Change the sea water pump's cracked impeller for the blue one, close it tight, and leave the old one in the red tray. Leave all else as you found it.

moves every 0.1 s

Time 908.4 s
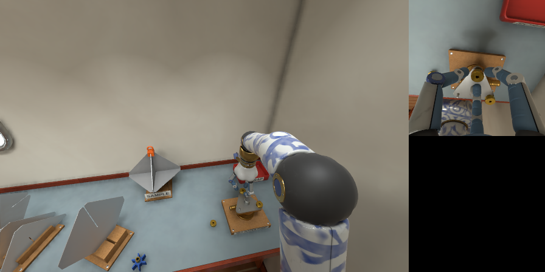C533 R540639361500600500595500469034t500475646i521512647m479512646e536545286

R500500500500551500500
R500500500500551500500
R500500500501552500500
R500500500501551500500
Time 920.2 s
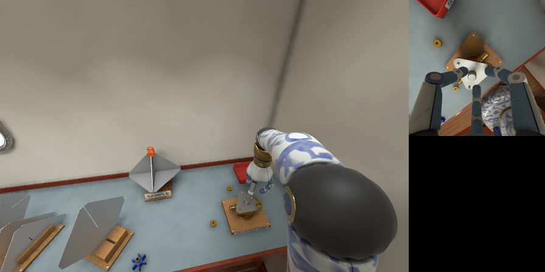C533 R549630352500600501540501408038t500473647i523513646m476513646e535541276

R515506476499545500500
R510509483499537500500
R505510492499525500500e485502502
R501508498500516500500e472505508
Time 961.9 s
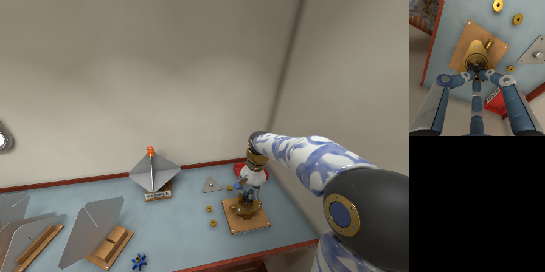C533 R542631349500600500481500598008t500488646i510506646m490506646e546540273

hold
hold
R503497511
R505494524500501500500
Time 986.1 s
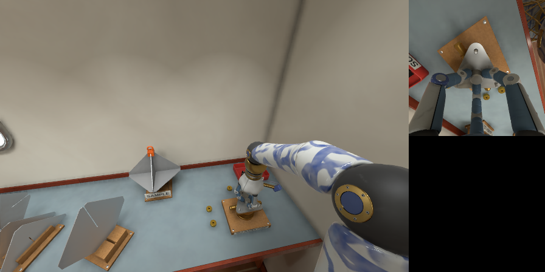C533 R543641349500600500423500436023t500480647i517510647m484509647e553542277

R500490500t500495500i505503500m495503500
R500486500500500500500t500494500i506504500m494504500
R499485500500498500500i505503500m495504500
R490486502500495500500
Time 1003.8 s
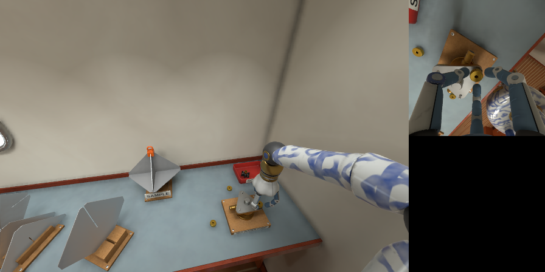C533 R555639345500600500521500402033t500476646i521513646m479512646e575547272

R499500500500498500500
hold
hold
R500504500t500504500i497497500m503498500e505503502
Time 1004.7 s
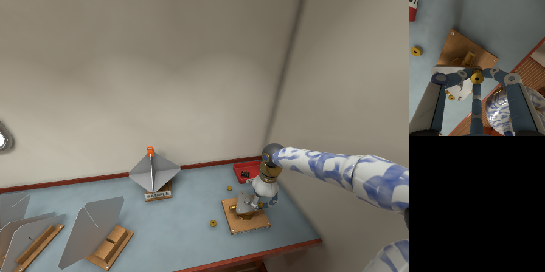C533 R555640345500600500522500402024t500481647i517510647m483510646e578549273

Rt500501500i499499500m501500500
R500500500500504500500t500507497i491495496m508496496
R500500500500523500500t500513495i485491492m513493493
R500500500500543500500t500510496i488493494m511494495
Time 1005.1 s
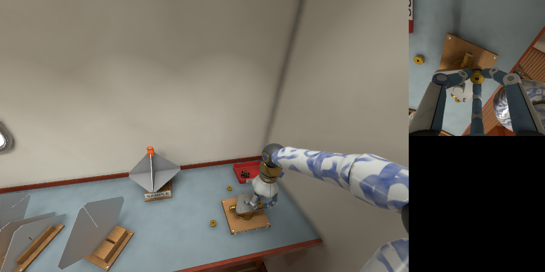C533 R554640345500600500507500400021t500482646i516509646m484509646e576548273

R501500499501553500500t500511495i486493493m512492494
R501500499501554500500t500512494i484493491m513491492
R501500500500555500500t500514493i482492490m515490491
R501499500500554500500t500515492i481490489m517489489
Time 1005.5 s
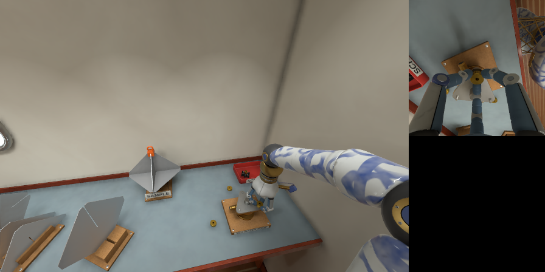C533 R555641345500600500425500434020t500483646i516509646m484509646e566544272

R500499499500554500500
R500500499500554500500
R500499500500554500500
R501499500500554500500
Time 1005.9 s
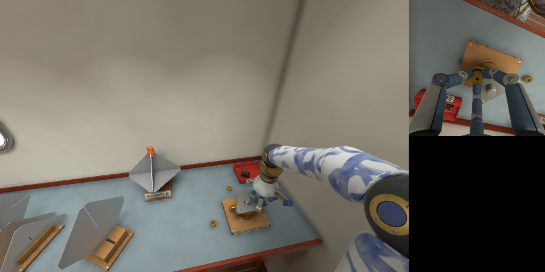C533 R555641345500600500400500510020t500483646i516509646m484509645e560542272

R501499500500554500500
R501499500501555500500
R501499500501554500500
R501499500500554500500
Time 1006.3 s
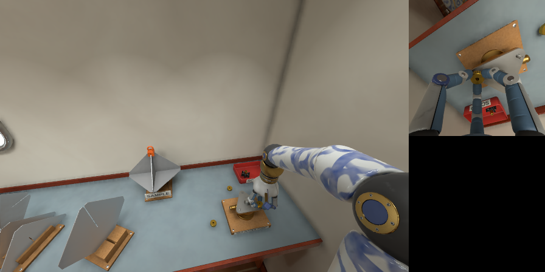C533 R555641345500600500432500573020t500483646i516509646m485510645e556541272

R500499500500554500500
R501499500500554500500t500514493i480491489m516487490
R501499500500554500500e498500500
R501499500500555500500
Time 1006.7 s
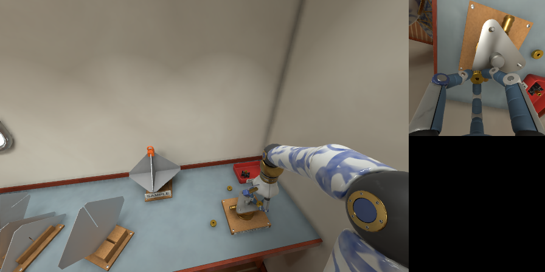C533 R554641345500600500518500598020t500483646i516509646m485509645e554541273

R501499500501555500500
R501499500501554500500
R501499500500554500500
R501500500500554500500
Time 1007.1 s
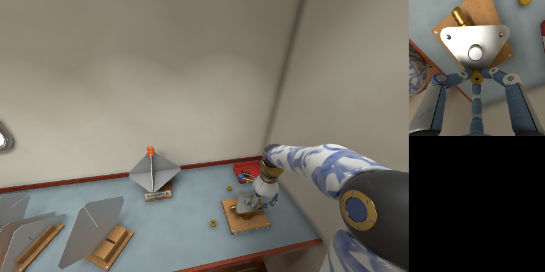C533 R554641345500600500584500554020t500482646i516508646m485508645e551541273

R501500500500554500500
R501499499500555500500
R501499499500555499500
R501499499500554499500
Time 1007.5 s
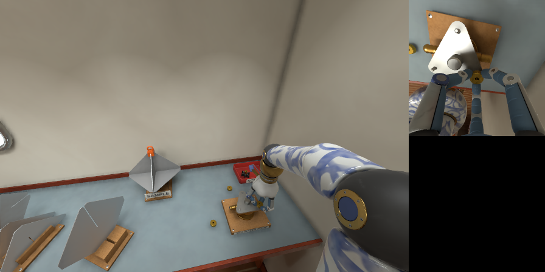C533 R554641345500600500597500474020t500482646i516508646m484508645e550540273

R501499500500554500500
R501500499501554500500
R501500499501554500500
R501499499500552500500
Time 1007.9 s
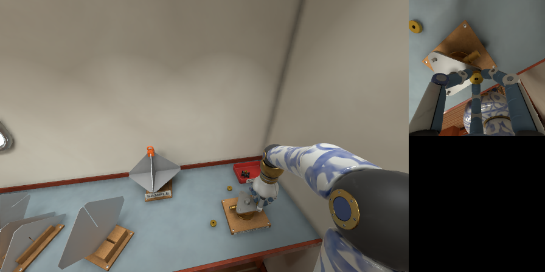C533 R554641345500600501556501417020t500482646i515508646m484507646e548540273

R501499500500537500500e502500501
R501499500500520500500t500516492i483491490m518490489
R501499499500512500500
R501499499500511499500
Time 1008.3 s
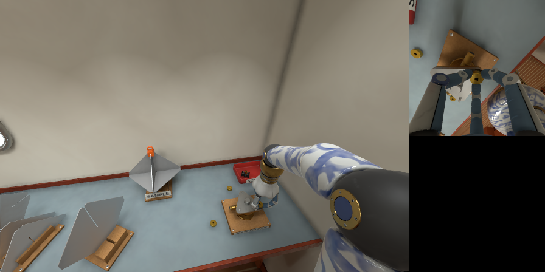C533 R554641345500600500519501402020t500482646i515509646m484508646e548540273

R501499500500511500500
R501499500500511500500
R501500499499511500500e490500502
R501500499499511500500
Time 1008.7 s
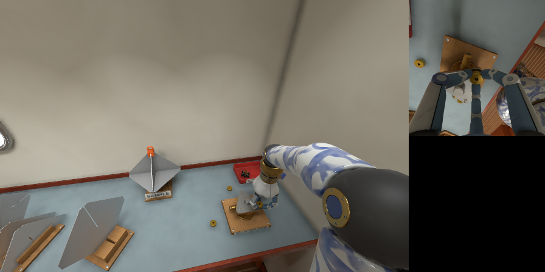C533 R554641345499600500500500400020t500482646i515509645m483508646e547540273

R501500499500510499500
R502500499500511499500e471501505
R502500499500513500500e466503507
R502499499500514499500e466505507
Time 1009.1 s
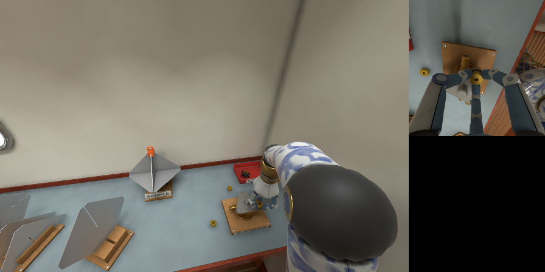C533 R554641345499600500481500402020t500482646i514509645m483508646e535541275

R502499499500515499500e466507507
R502499499500515499500i485490491m520490489e467509508
R502499499500515499500e467511509
R502499499500515499500e466513511
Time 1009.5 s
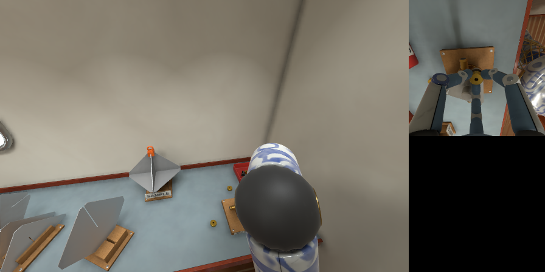C533 R554641345499600500462500408020t500482646i514509645m483508646e521544279

R502498499500513499500e469513511
R502498499500507499500
hold
R503498499500500500500
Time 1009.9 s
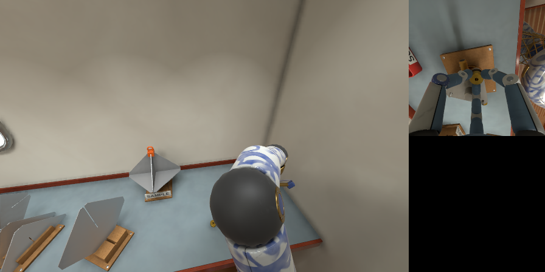C533 R554641345500600501451500413020t500482646i514509646m483508646e513548281

hold
Rt500511495i489492494m514492492
R502497499t500503499i497498499m505497498e495503502
R502496499499498500500t500499500i501500500m499500500e492505502
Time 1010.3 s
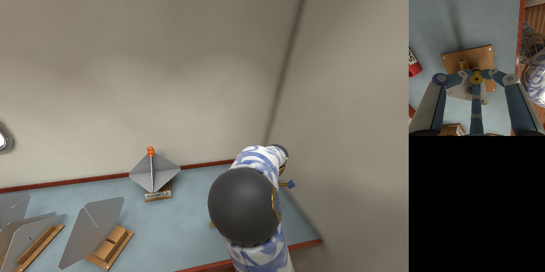C533 R554641345500600500451500413022t500482646i515509646m482509647e512548282

R502493499499491500500t500499500i501500500m499500500e494503500
R502492499500481500500t500498499i502501499m500500499e495502499
R500495499500466500500t500497500i503502500m500501499e503497496
R499499500499454500500t500496500i504503500m498502499
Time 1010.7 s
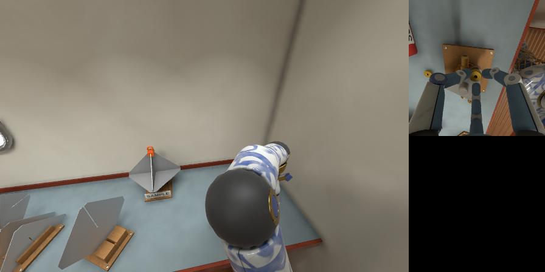C533 R555638345500600500488500401026t500479646i517510646m480510646e512549281

R501501500499449500500t500496500i504502500m498502500
R500501500500448500500t500497501i503502501e528487490
R499500500500448500500i502501501m499501501
R500499500499448500500i502501501
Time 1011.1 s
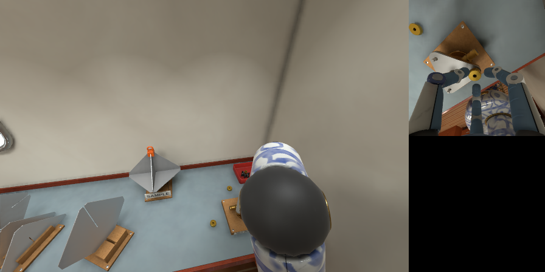C533 R555639345500600500554500416033t500476647i520512646m479511646e522544277

R500500501499448500500m500501500
R500500500500448500500i501500500
R500500499500448500500
R500500500499449500500
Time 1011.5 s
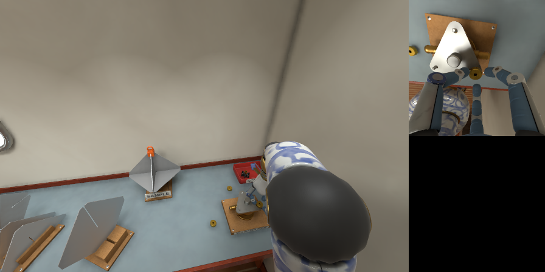C533 R555639345500600500599500489034t500475647i522512647m479512646e529542275

R500500501499449500500
R500499500499448501500
R500499499499448501500
R500500500500448500500
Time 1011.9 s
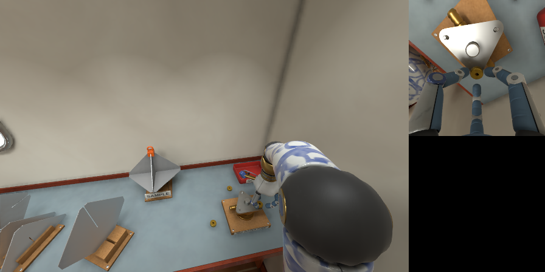C533 R555639345500600500578500563034t500475647i522512647m479512646e533541275

R500500500500448500500
R500500500499448500500e502500500
R500500500499448500500
R499500500499448500500
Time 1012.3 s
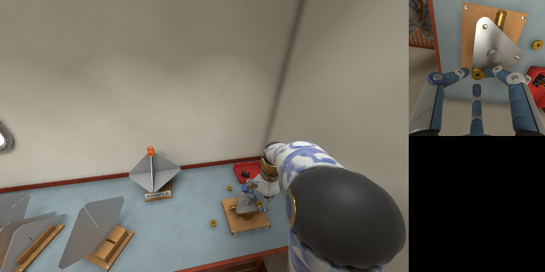C533 R555638345500600500510500600034t500475647i522512647m479512646e535541274

R500500500499448500500
R500500500499448500500
R500500500500448500500
R500500500500448500500
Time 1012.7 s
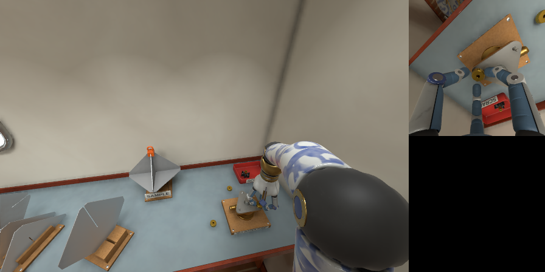C533 R555639345500600500444500583034t500475647i522512647m479512646e537540273

R500499500499449500500
R500499500499449500500
R500500500499448500500
R500500500499448500500
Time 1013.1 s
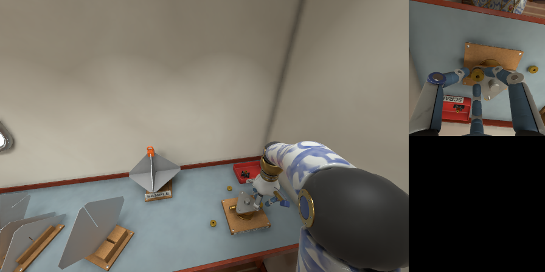C533 R555638345500600500400500509034t500475647i522512647m479512646e539540273

R500500500500448500500
R501500500500448500500
R501500500499448500500e499500501
R500500500499449500500
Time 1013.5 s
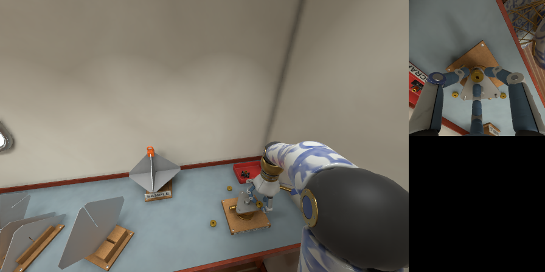C533 R555639345500600500418500443034t500475647i522512647m479512646e539540273

R499500500500456500500
R500500500500463500500
R500500500499468500500e506500499
R500501500499477501500e515500498
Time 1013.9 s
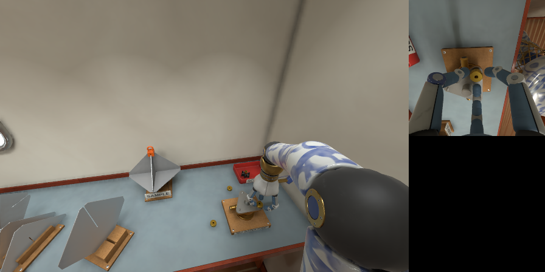C533 R555639345500600499468500405034t500475647i522512647m479512646e541540273

R500500500500485501500e522500497
R500499500500489500500e523500496
R499500500500490500500e524501497
R499500500500490501500e525502497
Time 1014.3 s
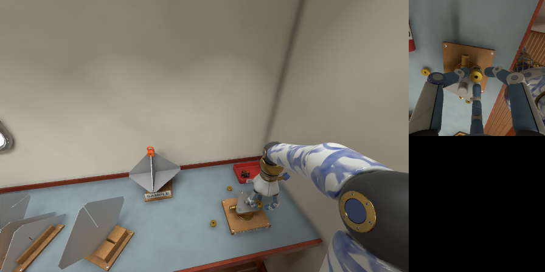C533 R555639345501600499485499401034t500475647i522512647m479512646e551540272

R500499500500490501500e524503497
R499499500501490501500e524504497
R499500501501489500500e524505498
R499500500500489500500e524506500
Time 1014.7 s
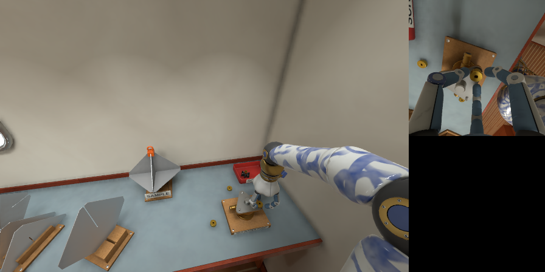C533 R555639345501600500501500400034t500475647i522512647m479512646e561542271

R499500500500489501500e525507500
R500501500500487501500e531511501
R500502500500485500500e536515503
R500501501500490500500
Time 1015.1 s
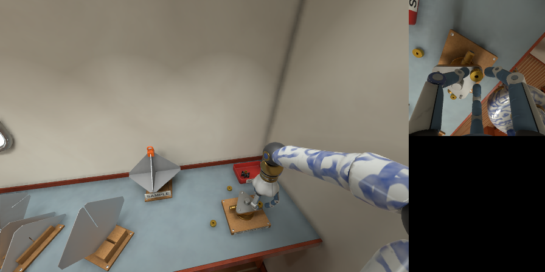C533 R555639345500600500520500402034t500475647i522512647m479512646e574547272

hold
R499500500500499500500
hold
Rt500504500i497499500m502499500
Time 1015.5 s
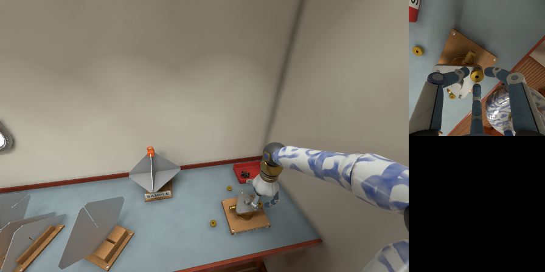C533 R555639345500600500522500402034t500475647i522512647m479512646e576548272

R500503500t500506500i496498500m504498500e506504501
R500506500t500506500i496497500e509506503
Rt500506500i496497500m504498500e505503502
R499501499t500501500i496497500m504498501
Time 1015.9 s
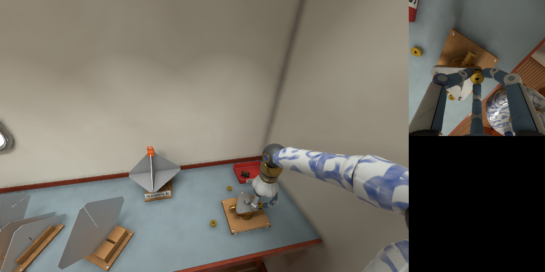C533 R555641345500600500522500402024t500481648i518510647m482510647e578549273

Ri498499500m499500500
Rt500508497i492496496m506496497
Rt500515493i484492491m513492492
R500500500500504500500t500519490i479489487m519489488
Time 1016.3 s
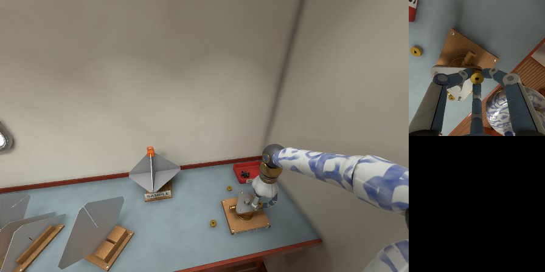C533 R555641345500600500521500402021t500482647i516509646m484509646e578549273

R500500500500523500500t500518491m518489489
R500500499500544500500
R500499499500553500500i481489489
R500499499500554500500
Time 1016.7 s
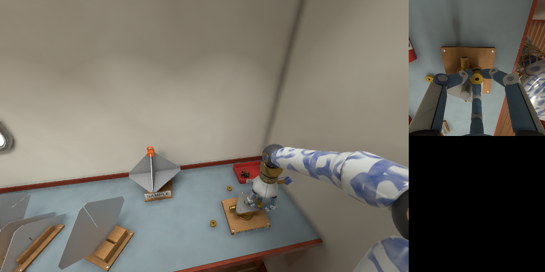C533 R555641345500600500468500405020t500483647i516509646m484509645e571545272

R500499499500555500500
R500499499500555500500
R500499499500555500500
R500499499500555500500
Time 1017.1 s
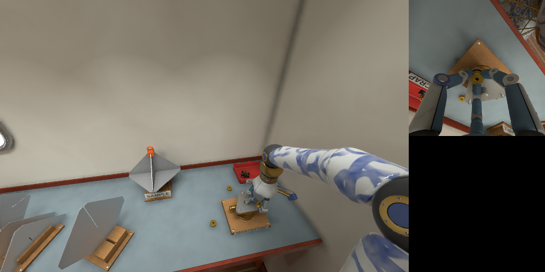C533 R555641345500600500405500469020t500483647i515509646m484509646e562543272

R500499499500554500500
R500499500500554500500
R500499500500555500500i483488489
R500499500500554500500
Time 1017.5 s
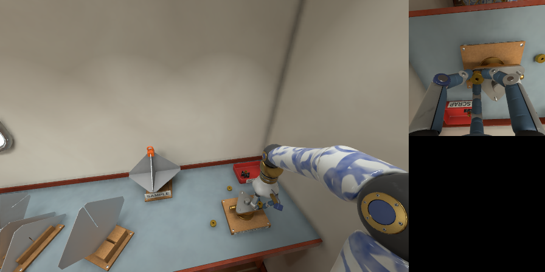C533 R554641345500600500413500549020t500483646i515509646m484509646e557541272

R501499500500554500500
R501499500501554500500
R500499500501555500500
R500499500500555500500e498500500
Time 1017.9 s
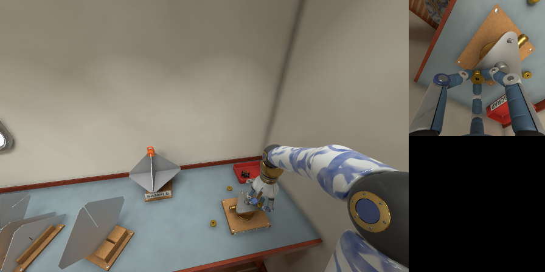C533 R554641345500600500477500597020t500483646i516509646m484510646e554541272

R501499500500554500500
R501499500500554500500
R501499500500555500500
R501499500500555500500
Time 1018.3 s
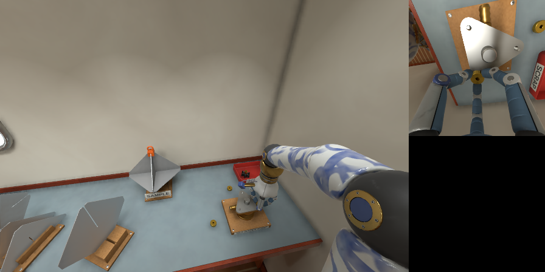C533 R554641345500600500556501583020t500483647i517508646m485510645e553541273

R501499500501554499500
R501499500501554499500i480489488m516489490
R501499500501554500500
R502499500500554500500
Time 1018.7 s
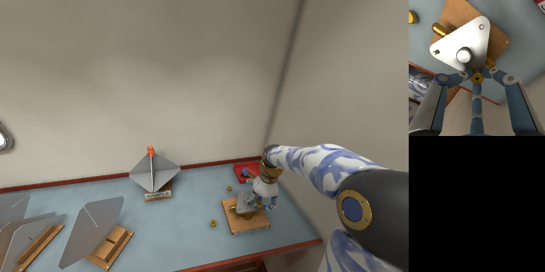C533 R554641345500600500599500516020t500483647i516508646m485509645e551540273

R502499500500555500500
R502499500501555500500
R502499499501554499500
R502499499500554499500i479494489m515487490
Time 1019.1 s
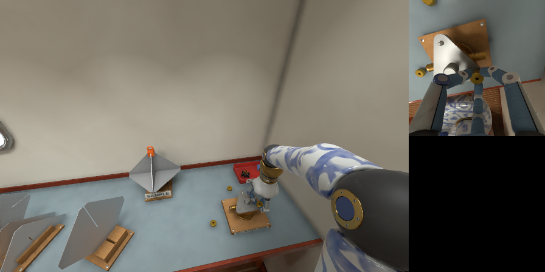C533 R554641345500600500579500438020t500483647i518504646m487512645e549540273

R502499499500555500500i478496489m513484490
R502499499500552500500
R502499499500537500500i477498489m511482490
R501499499500521499500
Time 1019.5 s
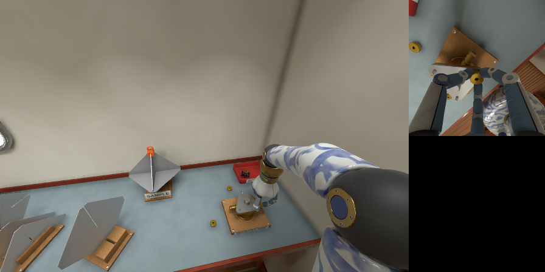C533 R554641345500600500526500403020t500483647i516506645m485511645e548540273

R501499499500513499500
R501499499500511500500i480496490m514483490
R501499499500511500500
R501499499500511500500i480496490m514482489
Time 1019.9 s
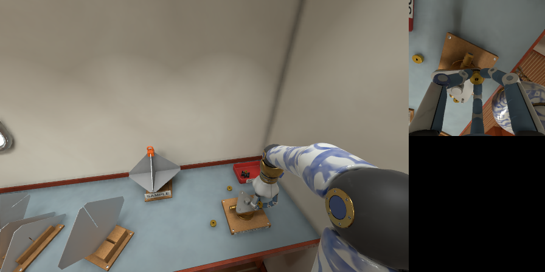C533 R554641345500600500509500400020t500483647i516506645m485511646e547540273

R501500498499511500500e493500501
R501500498499512500500
R501500498500512499500i480497490m514481489
R501500498500512499500e470501505
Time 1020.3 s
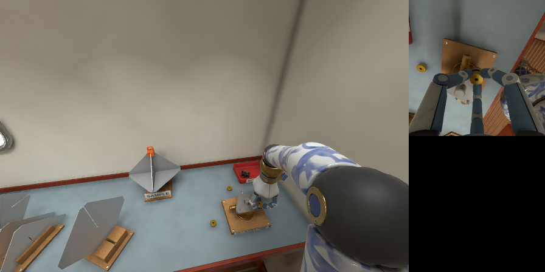C533 R554641345500600500494500400020t500482647i515506645m484510646e542540274

R501500498500514500500e466503507
R502499498500515499500e466505507
R502499498500515499500i479498490m514482489e467507507
R502499498499516499500e467509509
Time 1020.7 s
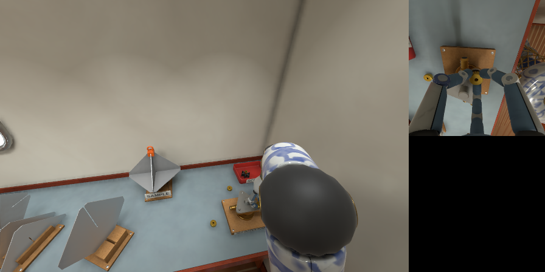C533 R555641345499600500470500405019t500482647i514506645m483510646e528542277

R501498498499516499500i481500491m514481488e467511510
R500499499500515499500e466513510
R500498500501513500500t500518491i484501493m515479488e470513510
R500498500500508500500
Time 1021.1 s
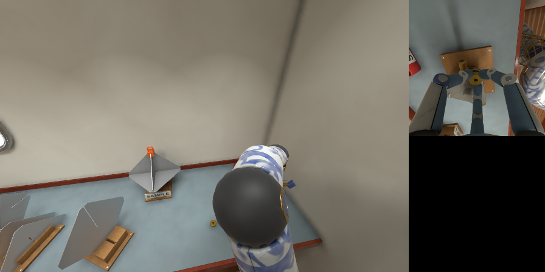C533 R555641345500600500453500412019t500483647i513505645m483512646e514548281

Rm514476488
hold
hold
R500498500500500500500t500512494i491498496m512485492e497502500
R500498500500499500500t500503499i497500499m502496499e495503501
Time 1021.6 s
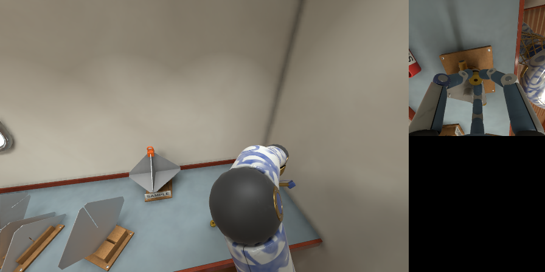C533 R555641345500600500452500412019t500483647i513505645m483512647e512549282

Rt500499500i500501500m499500500e496502500
Rt500499500i501502500m498500500
R500494500500501500500t500498500m498500500
R500489500t500498499i501502499m498500499e494501498
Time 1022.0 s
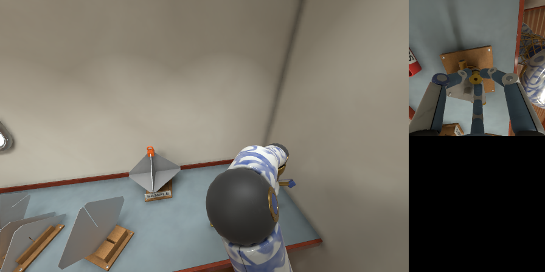C533 R555640345500600500452500412024t500480647i515506645m481514647e512549282

R501485500500492500500t500493499i506505500m494502499e491503499
R499484501500480500500i507506501m495501500e490504500
R493487510499466500500t500495500i507505501m497500500e497502502
R487491520499456500500i504503501e508499504
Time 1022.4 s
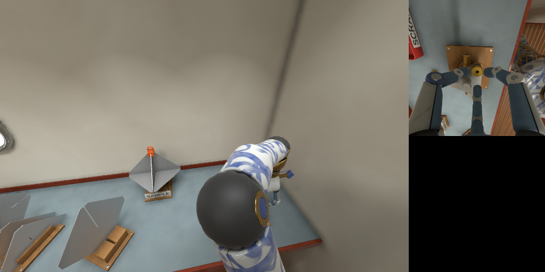C533 R553634347500600500480500402036t500474646i521512646m477515646e509550282

R485495526499451500500m500499500e517496505
R483497528500448500500
R482499529500446500500
R482500529500446501500
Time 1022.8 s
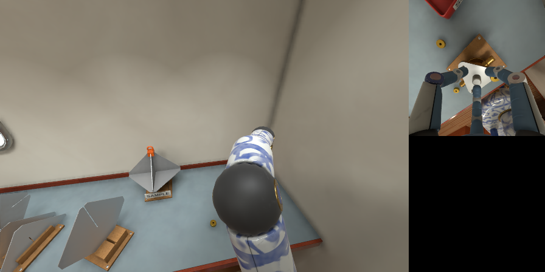C533 R546632358501600499555499416038t500473647i523513646m476514646e515550286

R481500529500446501500
R481500529500446500500
R481503530500446500500
R483506529500446501500e503512521
